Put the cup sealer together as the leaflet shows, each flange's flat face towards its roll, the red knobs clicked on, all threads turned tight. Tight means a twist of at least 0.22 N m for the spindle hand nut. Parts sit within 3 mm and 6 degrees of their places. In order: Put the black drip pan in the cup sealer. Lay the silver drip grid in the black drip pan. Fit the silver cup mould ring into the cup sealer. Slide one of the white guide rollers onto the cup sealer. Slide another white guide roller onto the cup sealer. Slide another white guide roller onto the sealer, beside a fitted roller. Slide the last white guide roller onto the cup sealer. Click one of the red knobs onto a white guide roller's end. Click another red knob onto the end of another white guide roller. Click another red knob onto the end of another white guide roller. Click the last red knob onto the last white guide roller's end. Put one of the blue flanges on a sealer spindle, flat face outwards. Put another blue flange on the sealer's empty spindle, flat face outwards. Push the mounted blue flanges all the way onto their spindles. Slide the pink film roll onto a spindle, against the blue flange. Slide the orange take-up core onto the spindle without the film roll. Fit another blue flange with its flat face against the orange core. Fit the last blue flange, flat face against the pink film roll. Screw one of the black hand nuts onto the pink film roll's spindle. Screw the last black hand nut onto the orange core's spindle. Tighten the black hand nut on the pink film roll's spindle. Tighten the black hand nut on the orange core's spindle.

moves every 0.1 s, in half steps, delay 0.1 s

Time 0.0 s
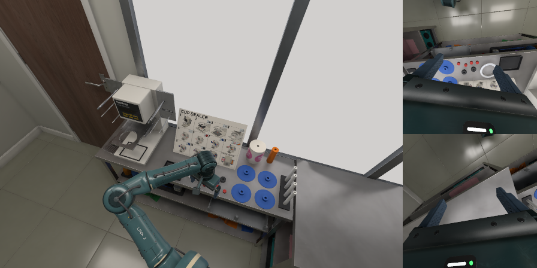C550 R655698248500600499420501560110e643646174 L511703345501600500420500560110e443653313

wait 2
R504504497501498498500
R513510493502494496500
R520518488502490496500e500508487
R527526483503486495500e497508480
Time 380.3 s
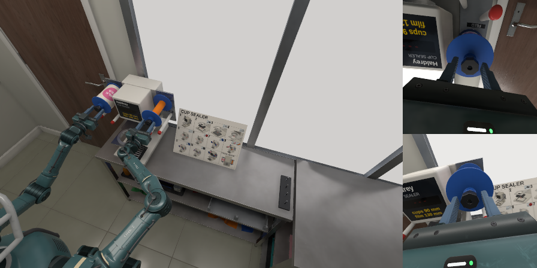C550 R440691430532501595595494468049e468680320 L365690455531500595405490531049e314731349

R498500499500500500460 L500500500502500501460
R500500500500500500460 L500500500502500501460
R500500500500500500460 L500500500499500502460
R500500500500500500462 L500500500499500502461
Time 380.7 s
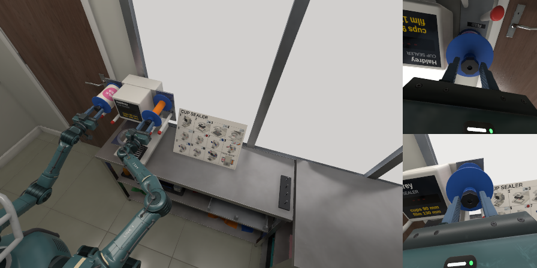C550 R440691430532501595595493469037e468680320 L365690455531499595405491530037e315731349

hold
hold
R500500500502500508500 L500500500503500506500
R500500500514500542500 L500500500514500542500
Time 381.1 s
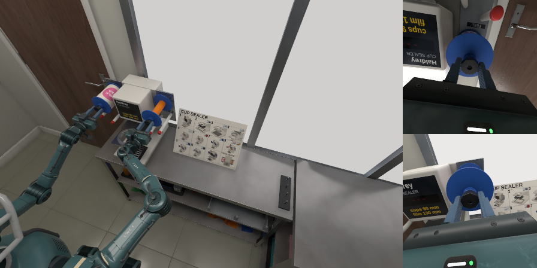C550 R440691430532501595595492469036e468680320 L365690455531500595405490530036e315731349

R500500500525500580500 L500498500525502580500
R500500500532500597500e504546500 L500498500532500597500
R500500500535500600500 L500498500533500599500
R500500500535500600500 L502498501533500599500
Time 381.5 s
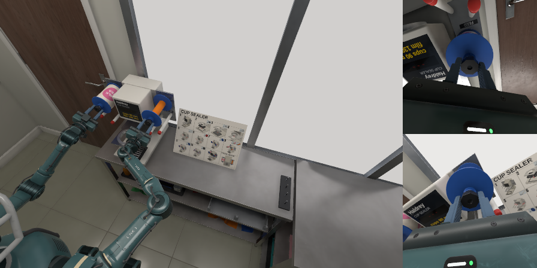C550 R440691430531501595582550472036e469690320 L365690455531500595427436523036e303724353

R499500502535500603500 L503498499532500601500
R499500502535500600500 L503498499532500601500
R499500502535500600500e488550501 L503500499532500601500
R499500502535500600500 L503500499532500601500
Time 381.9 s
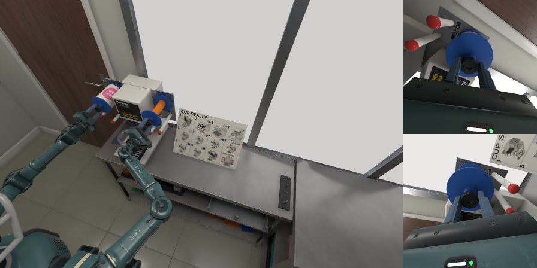C550 R440691430532501595533594488036e468699320 L365690455531500595482402505036e296716355

R499500502535500600500 L503500499532500601500
R499500502536500601500 L503500499532500601500e476438507
R499500502535500600500 L503500499532500601500
R499500502536500601500e470550502 L503500499531500603500
